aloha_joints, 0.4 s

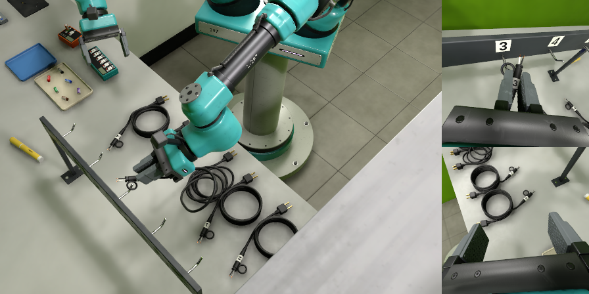R joints 14 20 112 63 29 58, 568 -299 178, 59 53 -61, 72 -68 11, 94. L joints -14 56 55 45 24 106, 884 -11 234, 65 -64 -41, -71 -71 0, 12. Camera 1260 330 1067, -50 -22 -84, -38 92 -1
[-0.246, 0.982, 0.966, 0.790, 0.426, 1.851, 0.13, 0.244, 0.346, 1.958, 1.091, 0.500, 1.006, 1.00]

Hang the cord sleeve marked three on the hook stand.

[-0.244, 1.020, 0.917, 0.777, 0.434, 1.866, 0.00, 0.244, 0.346, 1.958, 1.092, 0.500, 1.006, 1.00]
